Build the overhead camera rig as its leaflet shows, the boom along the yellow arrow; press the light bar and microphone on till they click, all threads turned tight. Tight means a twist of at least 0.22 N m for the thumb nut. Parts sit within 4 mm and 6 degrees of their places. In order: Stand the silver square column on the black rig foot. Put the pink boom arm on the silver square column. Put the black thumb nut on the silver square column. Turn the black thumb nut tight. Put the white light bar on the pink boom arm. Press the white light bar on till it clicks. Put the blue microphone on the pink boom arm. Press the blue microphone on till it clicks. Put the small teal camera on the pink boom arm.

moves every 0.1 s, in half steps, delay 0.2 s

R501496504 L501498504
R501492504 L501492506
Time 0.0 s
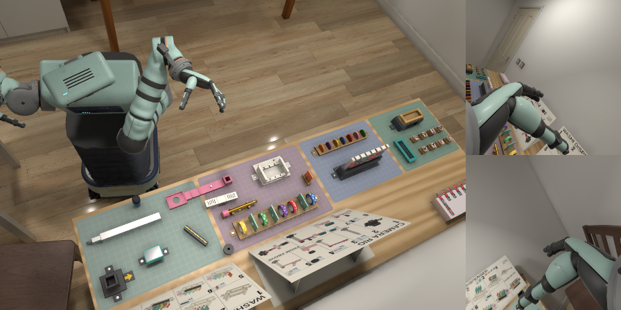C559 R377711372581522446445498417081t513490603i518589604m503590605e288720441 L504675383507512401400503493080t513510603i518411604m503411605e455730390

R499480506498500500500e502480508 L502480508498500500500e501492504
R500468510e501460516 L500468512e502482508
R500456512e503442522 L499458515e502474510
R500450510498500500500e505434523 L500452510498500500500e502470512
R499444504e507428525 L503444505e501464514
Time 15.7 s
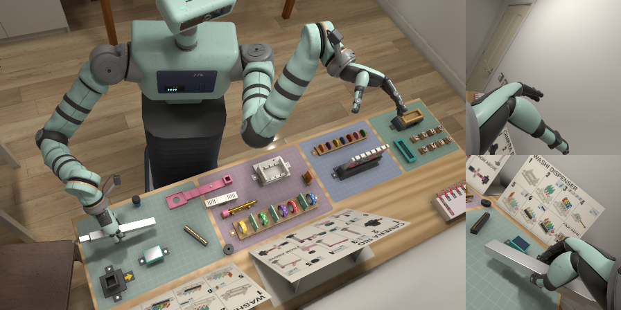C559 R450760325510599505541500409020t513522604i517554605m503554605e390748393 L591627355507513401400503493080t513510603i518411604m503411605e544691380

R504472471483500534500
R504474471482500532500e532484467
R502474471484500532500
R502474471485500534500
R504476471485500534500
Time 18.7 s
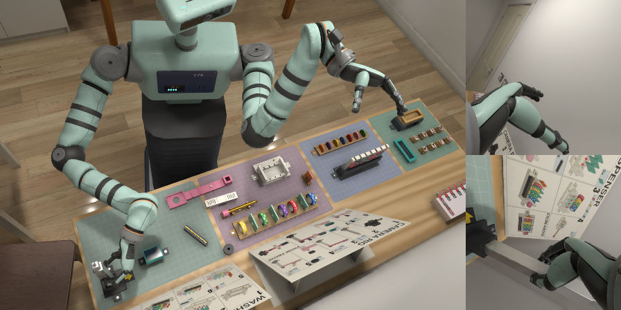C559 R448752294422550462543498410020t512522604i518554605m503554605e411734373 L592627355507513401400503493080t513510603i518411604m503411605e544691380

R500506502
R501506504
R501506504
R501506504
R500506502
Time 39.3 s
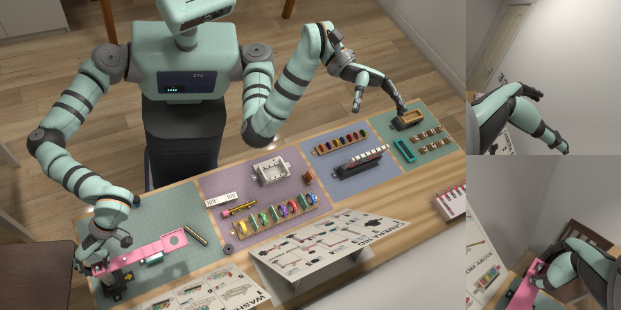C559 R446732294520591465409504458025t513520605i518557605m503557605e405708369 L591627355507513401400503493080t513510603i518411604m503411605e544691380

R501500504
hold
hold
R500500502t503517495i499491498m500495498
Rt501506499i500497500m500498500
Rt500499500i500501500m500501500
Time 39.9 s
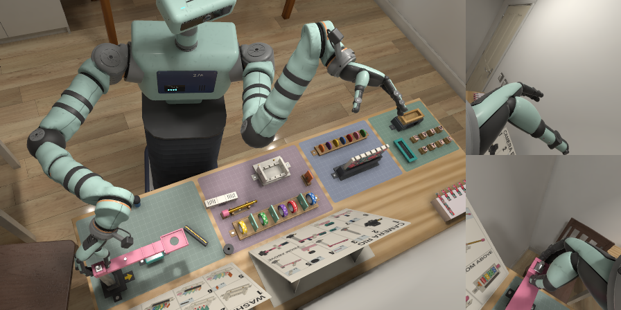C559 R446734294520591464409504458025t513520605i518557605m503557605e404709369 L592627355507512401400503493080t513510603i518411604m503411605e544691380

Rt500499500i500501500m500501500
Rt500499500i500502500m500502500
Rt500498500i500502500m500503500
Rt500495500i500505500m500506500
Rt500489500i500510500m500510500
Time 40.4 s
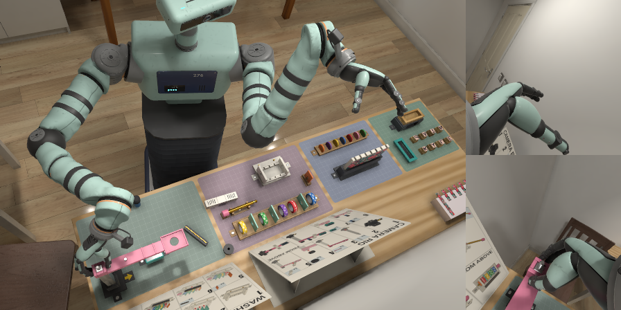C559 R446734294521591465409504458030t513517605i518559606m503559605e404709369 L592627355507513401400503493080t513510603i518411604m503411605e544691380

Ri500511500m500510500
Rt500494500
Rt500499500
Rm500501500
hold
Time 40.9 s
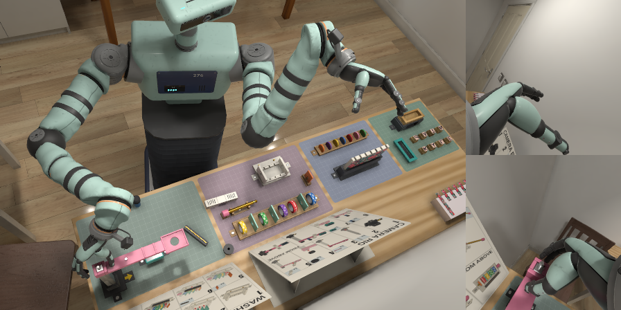C559 R446734294521591465409504458052t513507605i518571606m503571605e404709369 L591627355507513401400503493080t513510603i518411604m503411605e544691380

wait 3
R501492504
R499476504
R497454507500498502500
R498432509500496502500
R504420511500492502500
R537434519503484505500
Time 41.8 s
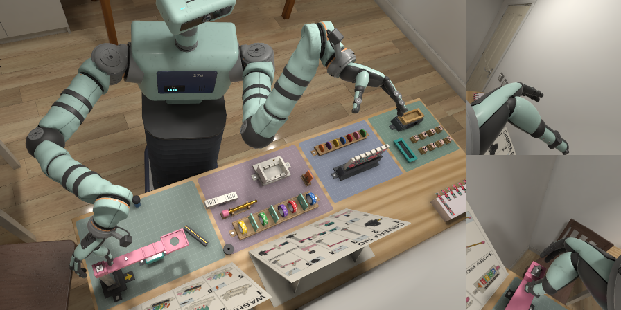C559 R445727294520592465410504457051t513508605i518571606m503571605e404704369 L591627355507513401400503493080t513510603i518411604m503411605e544691380

R573454526504476509500e544484485
R596476529504472509500
R602490530504472509500
R603494532504474507500
R603496534504474507500
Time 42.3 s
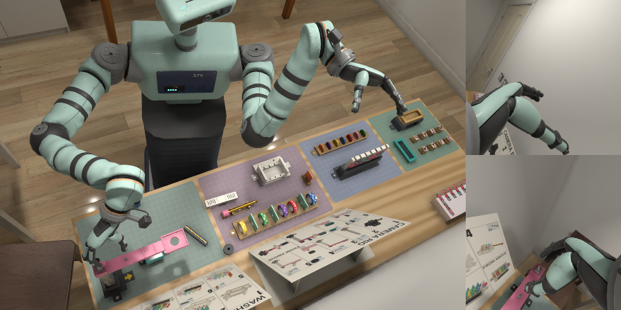C559 R462715300520594472420500441051t513508605i518571606m503571605e415699365 L592627355507513401400503493080t513510603i518411604m503411605e544691380

R601496534504474507500
R601496534504474507500e574502493
R601496534504476507500e577504498
R601498532504476507500
R601496532504474507500
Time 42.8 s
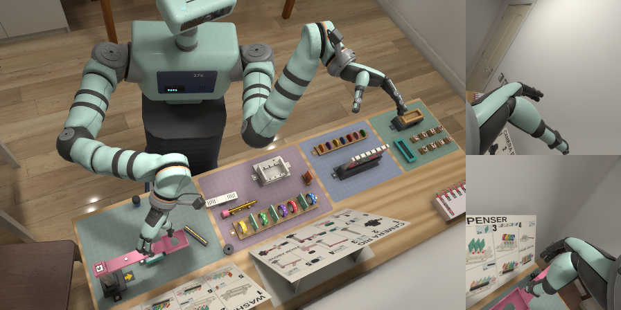C559 R490715308518596480437496423051t513508605i518571606m503571605e434697363 L592627355507513401400503493080t513510603i518411604m503411605e544691380

R601498534504474507500
R601496534503474505500
R599500533501474506500
R594516531502470508500
R586536529504468509500
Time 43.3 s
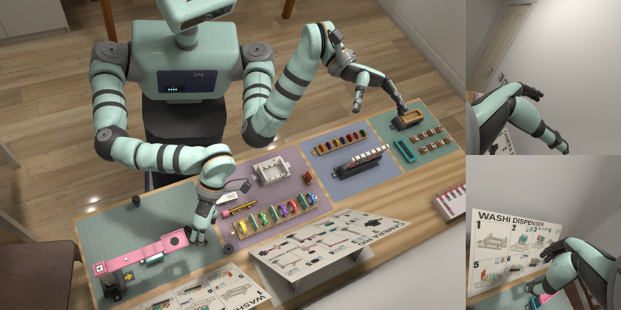C559 R518715317515598488457496410051t513508605i518571606m503571605e456695367 L592627355507513401400503493080t513510603i518411604m503411605e543691380

R561564520504468509500
R537586513504468507500
R516598507503470505500
R501602504504474507500
R496602501504474507500
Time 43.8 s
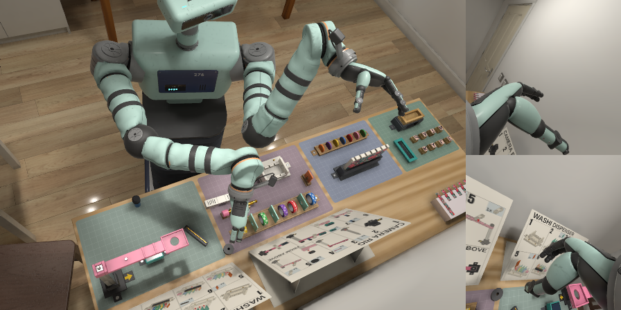C559 R536732322508600496486497401051t513508605i518571606m503571605e465705370 L592627356507513401400503493080t513510603i518411604m503411605e543691380

R498602502503474505500
R498596502503478505500
R496586503501482506500
R496572501501488504500
R496554503500494500500
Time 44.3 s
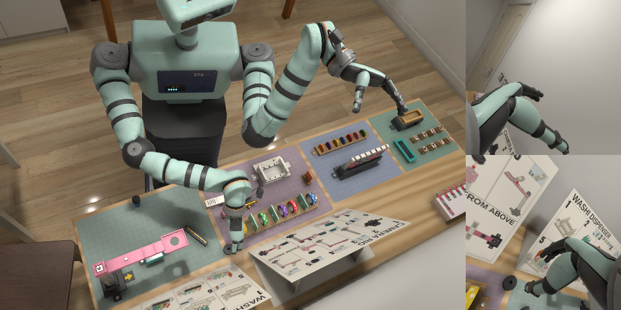C559 R537760322501600500509500400051t513508605i518571606m503571605e463719371 L592627355507513401400503493080t513510603i518411604m503411605e543691380

R496528503500496500500
hold
hold
hold
hold
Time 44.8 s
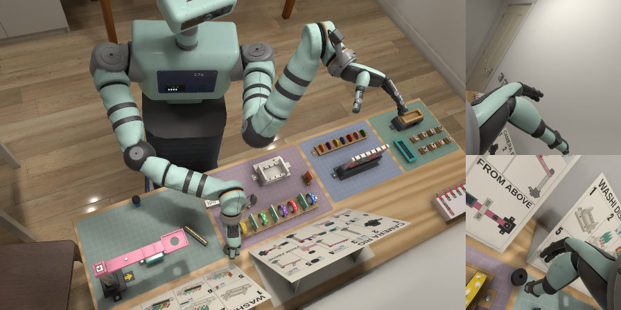C559 R536770322499600500514500401051t513508605i518571606m503571605e463723372 L592627355507513401400503493080t513510603i518411604m503411605e543691380

hold
R496496503
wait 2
R498522500
R498548500
R498558502500500498500e508522509
R498558502
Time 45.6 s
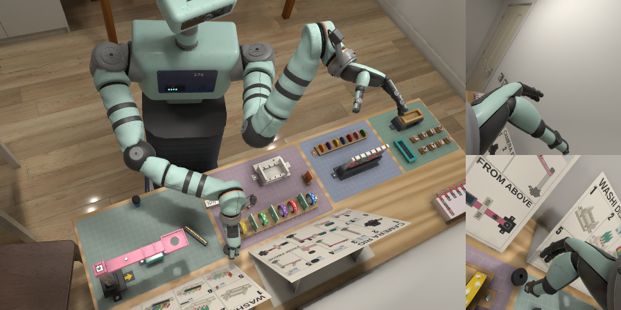C559 R536774322499600500514500401051t513508605i518571606m503571605e463726373 L592627356507513401400503493080t513510603i518411604m503411605e543691380

R498548502
R496534503
R496516503
hold
hold
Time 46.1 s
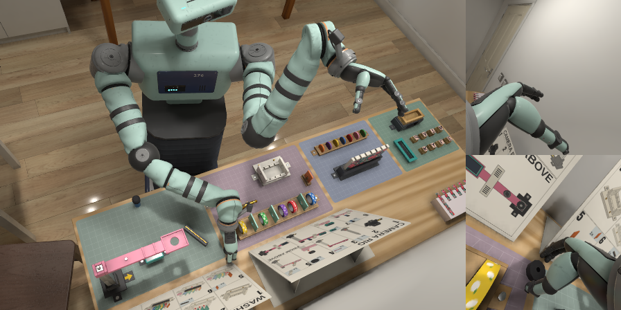C559 R536788322500600500514500401051t513508605i518571606m503571605e465730376 L592627355507513401400503493080t513510603i518411604m503411605e544691380

hold
Rt500504500i500496500m500495500
hold
Ri500495500m500495500
Rt499504500i500495500m500495500
Rt499504500i500495500m500495500
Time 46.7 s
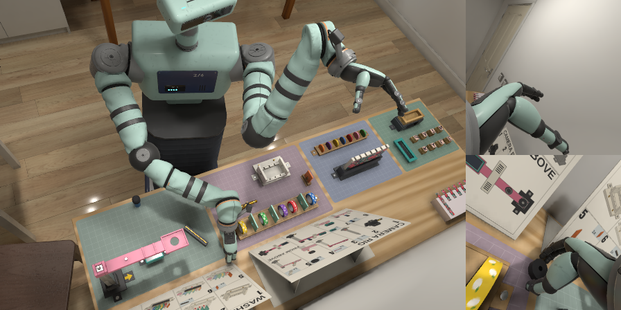C559 R536788322500600500514500401044t513511605i518567606m503567605e465730376 L592627355507513401400503493080t513510603i518411604m503411605e544691380

Rt500504500i500494500m500495500
Rt500504500i500494500m500495500
Rt500505500i500494500m500495500
Rt500502500i500499500m500495500
Rt500500499m500497500
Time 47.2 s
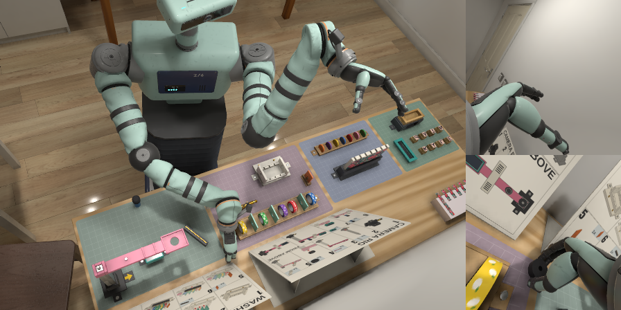C559 R536788322500600500514500401032t513515605i518560606m503559606e465730376 L592627355507513401400503493080t513510603i518411604m503411605e544691380

Rt501507499i499494499m500498499
Rt501513497i499491498m500497498
hold
Rt501513498i500492498
hold
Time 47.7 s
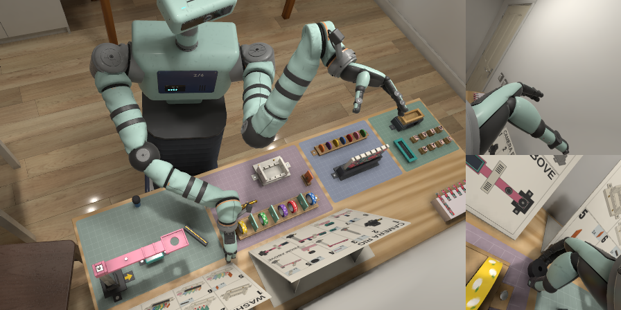C559 R536788322500600500514500401030t513516604i518559606m503558605e465730376 L592627355507513401400503493080t513510603i518411604m503411605e544691380

Rt500512498
hold
hold
R496486503
R495466503
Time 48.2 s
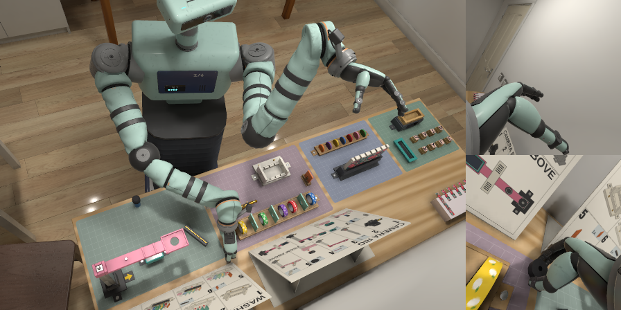C559 R536788322500600500514500401030t512516604i518559606m503558605e465730376 L592627355507513401400503493080t513510603i518411604m503411605e544691380

R489446506
R478430511
R463420518500496500500t501514497i499491497m500496499e447474470
R448414525500494500500t502516497i499490497e432470467
R439414529500494502500t502517496i499489497m500495499
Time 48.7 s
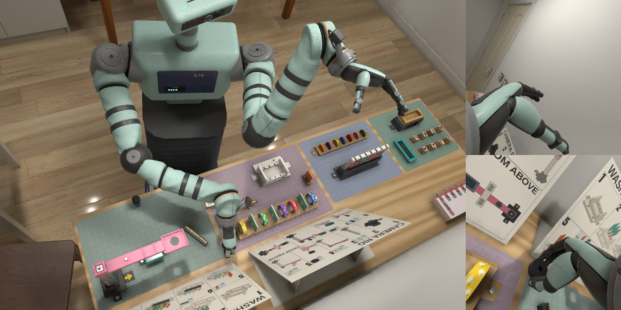C559 R532773324501600500515500401029t512516604i518559605m503558605e456726370 L592627355507513401400503493080t513510603i518411604m503411605e544691380

R433416532502494502500
R431418533502494502500
R431420533502494502500i500488497
R431420533502494502500
R429420533502494502500
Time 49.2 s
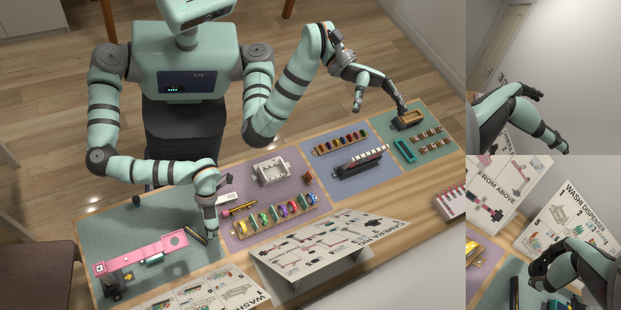C559 R514751332501600499521499402029t513517604i518559605m503558605e435718365 L592627355507513401400503493080t513510603i518411604m503411605e544691380

R429418531502494502500
R428418527502492502500
R423424512501492504500
R418432490501492504500
R417444466502492502500
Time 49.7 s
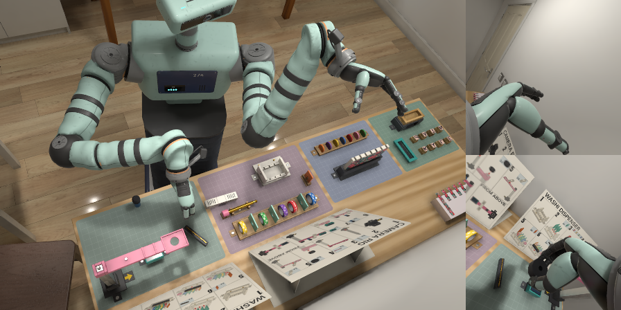C559 R494730339500600499527499404029t513517604i518559605m503558605e415705365 L592627355507512401400503493080t513510603i518411604m503411605e544691380

R421458445502494502500
R425470432500494502500
R427476425500494500500e472520512
R429478425498494500500
R429478425498494500500
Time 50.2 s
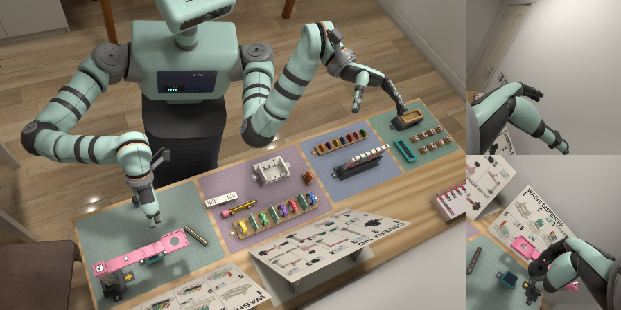C559 R473720323500600501534501406029t513517604i518559605m503558605e401705370 L591627355507513401400503493080t513510603i518411604m503411605e544691380

R429478425498494500500
R431480424498494502500
R434488428498494502500
R441498435498494500500
R455510452
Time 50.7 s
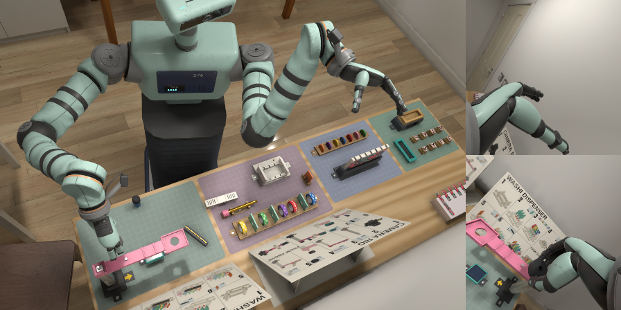C559 R453716302499600501540501408029t513517604i518559605m503558605e399705371 L591627355507513401400503493080t513510603i518411604m503411605e544691380

R474524473498498500500
R489524488
R498510498
hold
hold
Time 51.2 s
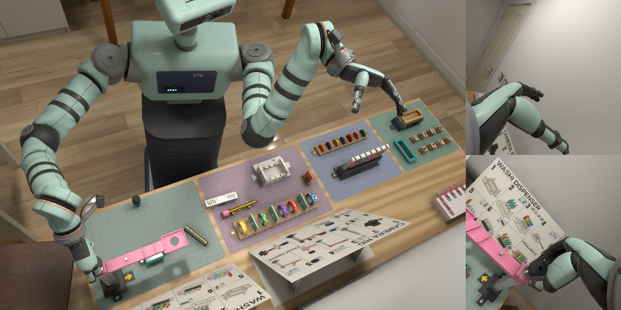C559 R446721294499600500542500409029t513517604i518559605m503558605e400708371 L591627355507513401400503493080t513510603i518411604m503411605e543691380

hold
R503496504
R505496503
R505496503
hold
hold
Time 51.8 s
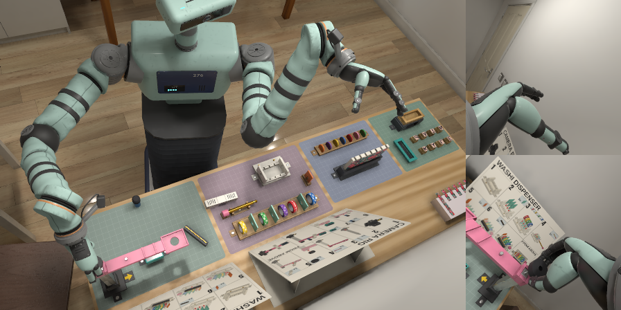C559 R447721294499600500542500409029t513517604i518559605m503558605e400708371 L591627355507513401400503493080t513510603i518411604m503411605e544691380

R501498504
R503502504
R502504502
R502506502498500502500
R502508502
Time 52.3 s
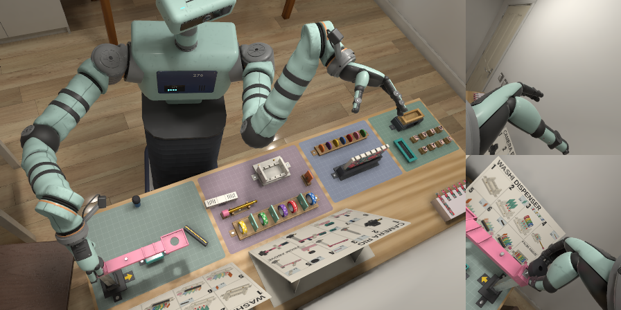C559 R447722294499600500542500409029t513517604i518559605m503558605e400709371 L591627355507513401400503493080t513510603i518411604m503411605e544691380

R502508502
R502506502
R500506502
R501506504
R501506504
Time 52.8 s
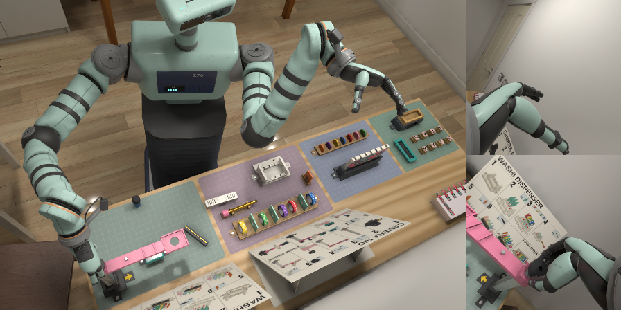C559 R447725294498600499542500409029t513517604i518559605m503558605e400710371 L591627355507513401400503493080t513510603i518411604m503411605e544691380

R501506504
R500508502
R500506502
R503502504
hold
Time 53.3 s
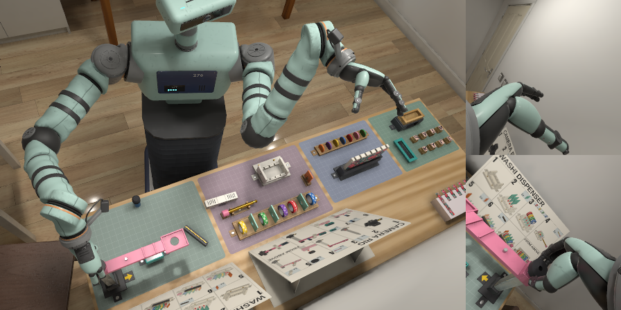C559 R447727294498600499542500409029t512517604i518559605m503558605e400712371 L591627355507513401400503493080t513510603i518411604m503411605e544691380

Rt501516496m501494498
hold
R500496502
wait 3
R503498504500514500500
R503500504500530500500t501520495i499486496
R503500504498554500500t502521495m500493498
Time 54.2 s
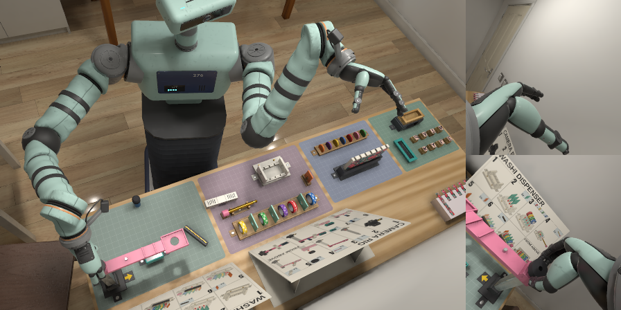C559 R447727294498600499541500409029t512517604i518558605m504558605e400711371 L591627355507513401400503493080t513510603i518411604m503411605e544691380

R503500504498578500500t504521495
R503500504500588498500
R502500502500590498500
R502500502498590500500
R503500504498590502500t505519496i499487497m501494498
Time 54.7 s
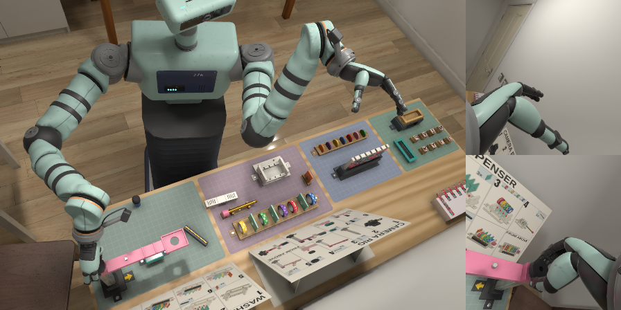C559 R447727294499600500478500402029t511517604i518558605m503558605e405707368 L591627356507512401400503493080t513510603i518411604m503411605e544691380

R503500504498590500500
R505500503498590500500i499488497
R505502503500590502500t504518496m500494498e600452489
R505502503500584502500t503517496i499488497e608444498
R503498504498552500500t503516497
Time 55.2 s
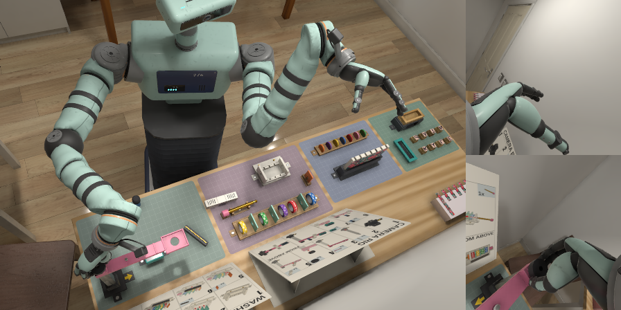C559 R447728294499600499412499452029t512517604i518559605m504558605e426698364 L591627356507512401400503493080t513510603i518411604m503411605e544691380

R503498504498518500500
hold
hold
R499496506
hold
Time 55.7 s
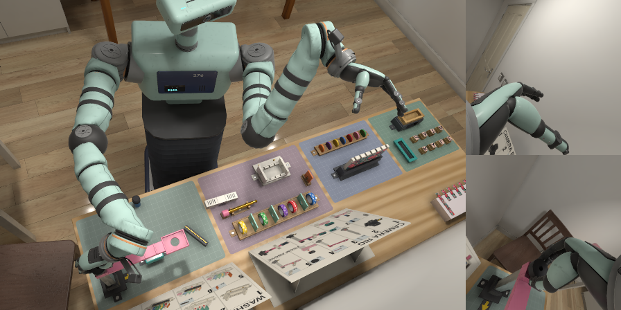C559 R447727293498600499402498482029t512517604i517559606m503558605e435693364 L591627355507513401400503493080t513510603i518411604m503411605e544691380

hold
hold
R499496506
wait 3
Rt502516496i500489497m500495498
R501498506500492500500t501508499i500495499m500498499
R503498505500478500500t500499500i499500500m500501500e474496501
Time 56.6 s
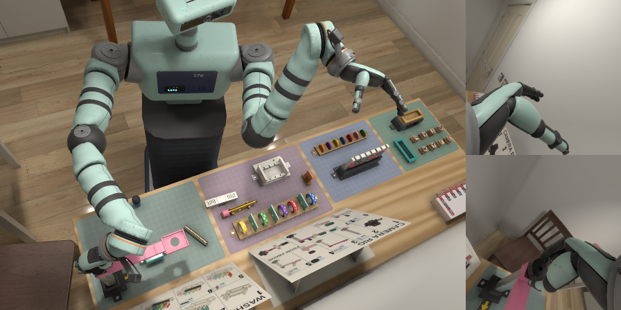C559 R447727293498600499402498482029t513517605i517559606m503558605e435693364 L592627355507513401400503493080t513510603i518411604m503411605e544691380

R503500505500446500500i500501500
R501500506502414500500t499498500i500501500m500501500
R501498504502402500500t500497500i500501500m500502500
R501498504502400500500t500496500i500502500m500503500
R501496504502400500500t500497500i500504499m500506500
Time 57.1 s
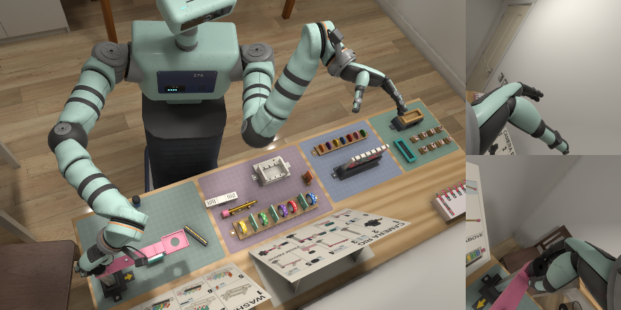C559 R447728294498600499422498437033t513515605i517563606m503560605e415696366 L591627356507512401400503493080t513510603i518411604m503411605e544691380

R500496502502400500500t500499500
R500496502502400500500i500502500m500503500
R498496502502398500500i501500500
R498498502502398500500i500499500
R498498502502400500500i500499500
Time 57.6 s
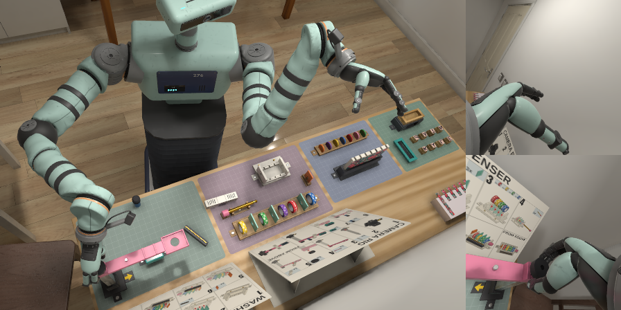C559 R448727294498600499506499400041t513513605i517567605m503566605e398704372 L592627355507513401400503493080t513510603i518411604m503411605e544691380

R500498502502400500500
R500498502502400500500
R502498502502402500500
R502496502502408502500
R503496505500440502500
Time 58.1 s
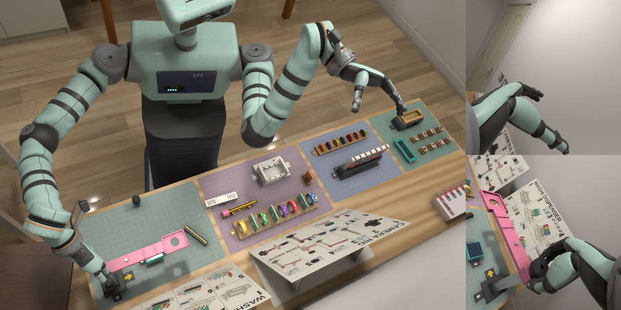C559 R447728294499600499585501447041t513513605i518566605m503566605e406706368 L591627355507513401400503493080t513510603i518411604m503411605e544691380

R506496507498478502500
R501496506
hold
R499498506500500500500
hold
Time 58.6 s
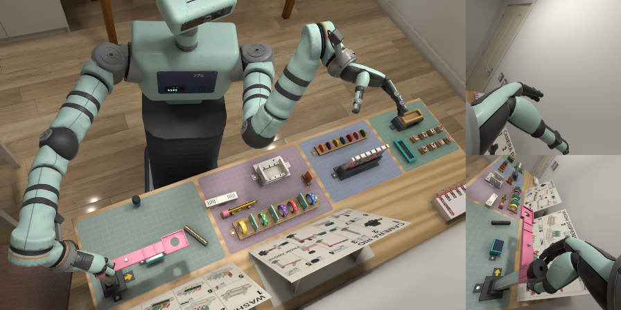C559 R447727293498600499598501481041t513513605i518566605m503566605e415702365 L592627355507513401400503493080t513510603i518411604m503411605e543691380

R501496504500502500500t500505500i500495500m500495500
R501496504500508500500
R501496504500518500500t500505500i500495500m500495500
R499496506500532500500t500501500i500499500m501500500
R499498506500552500500t501510498i500494499m500498499
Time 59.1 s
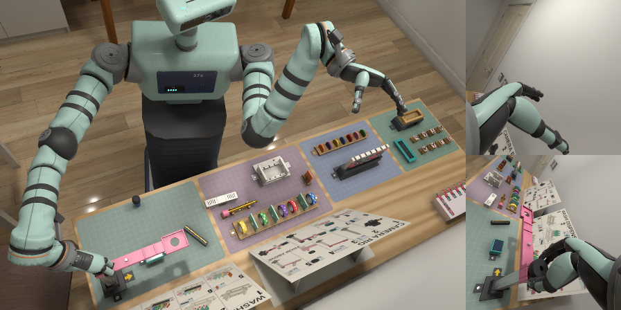C559 R447728293499600499597501477033t513516605i518562605m503562605e412703366 L592627355507513401400503493080t513510603i518411604m503411605e544691380

R501498504498574500500t502520495i500488497m500494498
R501496504498590498500t503529490i499482494m500490497
R501496504498594498500t504532487i499479492m500489496
R503496504498594498500t504530488i499480493e485492507
R503496504498594498500t505531488i499479493m501487496
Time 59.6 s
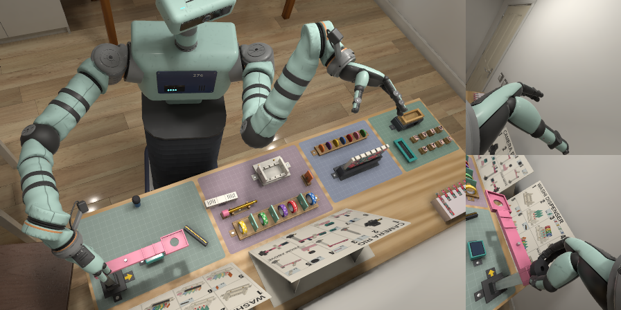C559 R447728294498600499564501423028t512520604i518559605m503561605e398706372 L591627355507513401400503493080t513510603i518411604m503411605e544691380

R503496504498596498500t504529489m501488496
R502496502498596498500t504526491i498483495m501490497
R502496502498596498500t503521493i498486496m501492498
R502496502498596498500t503517495i499488497m501494498
R503496504500596500500t503515497i499490498m501494499
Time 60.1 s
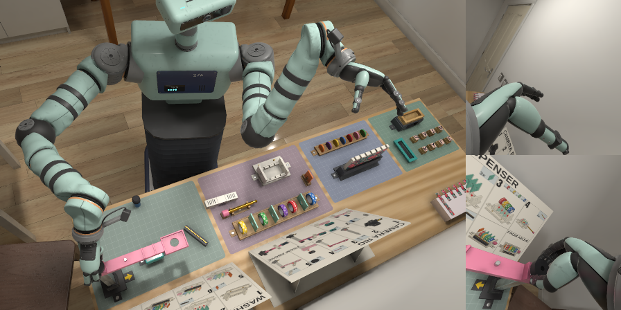C559 R447728294498600499479499402028t512520604i518559605m503560605e403700369 L591627355507512401400503493080t513510603i518411604m503411605e544691380

R501496504500596500500t503514497
R503496504498596500500t503515497
R503498504500596502500t502516496
R501496506500578500500t502518495i499489497m500494498e607472496
R502494508498540500500t502519495i499488497m500493498
